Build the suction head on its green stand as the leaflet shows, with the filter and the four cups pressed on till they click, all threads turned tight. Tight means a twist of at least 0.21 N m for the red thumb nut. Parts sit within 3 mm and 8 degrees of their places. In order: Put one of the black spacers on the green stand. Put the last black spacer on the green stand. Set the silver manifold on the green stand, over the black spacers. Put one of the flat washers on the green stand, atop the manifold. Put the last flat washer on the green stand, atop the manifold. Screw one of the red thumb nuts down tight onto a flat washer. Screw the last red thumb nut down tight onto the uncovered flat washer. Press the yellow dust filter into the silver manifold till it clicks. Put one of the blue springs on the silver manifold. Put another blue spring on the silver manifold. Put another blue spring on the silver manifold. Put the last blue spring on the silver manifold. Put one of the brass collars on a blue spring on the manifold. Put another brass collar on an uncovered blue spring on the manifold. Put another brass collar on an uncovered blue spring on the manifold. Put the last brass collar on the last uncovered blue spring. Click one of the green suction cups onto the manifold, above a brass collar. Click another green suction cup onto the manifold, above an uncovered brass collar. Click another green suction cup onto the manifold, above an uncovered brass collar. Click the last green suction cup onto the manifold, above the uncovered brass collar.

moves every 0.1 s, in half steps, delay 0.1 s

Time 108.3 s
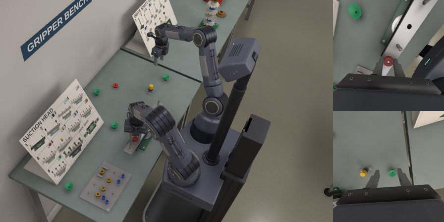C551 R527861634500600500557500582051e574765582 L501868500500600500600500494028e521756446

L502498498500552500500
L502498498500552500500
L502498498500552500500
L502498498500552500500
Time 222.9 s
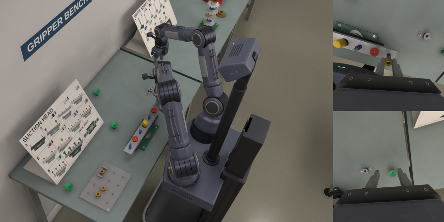C551 R527861634500600500557500582052e573766581 L528859559500600500522500598020e530765489

L500510498
L502510498
L502510498
L502510498
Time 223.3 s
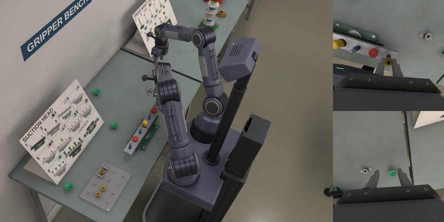C551 R527861634500600500557500582052e573766581 L528861559500600500522500598020e530765490

L501510496
L499510496
L500506498
L502502498
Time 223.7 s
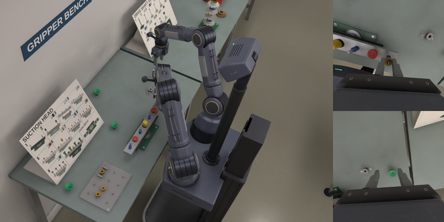C551 R527861634500600500557500582052e573766581 L528864559500600500522500598020e530766491

hold
hold
L502498498502500500510
L502498498500500500509
L499498496500500500500
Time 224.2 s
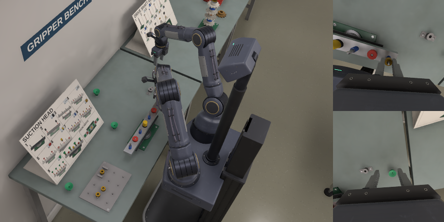C551 R527861634500600500557500582052e573766581 L528864559500600500522500598020e530766491

hold
hold
L502500498
hold
